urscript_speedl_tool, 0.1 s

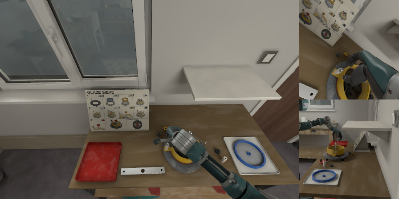R 110 655 334, 0 100 0, -3 0 100, 36, tips 15 21 125, 24 72 125, 7 72 125, -10 40 66, -21 40 59. Base. Camera 820, 0 71 71, 100 0 0

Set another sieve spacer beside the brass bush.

speedl(in_tool([0.005, 0.004, 0.057, 0.00, 0.00, 0.00]), a=5)
rq_move(159)
set_thumb([0.000, 0.000, 0.000])
set_index([0.000, 0.000, 0.000])
set_middle([0.000, 0.000, 0.000])
set_ring([0.000, 0.000, 0.000])
set_little([0.000, 0.000, 0.000])
set_base([0.000, 0.000, 0.00])
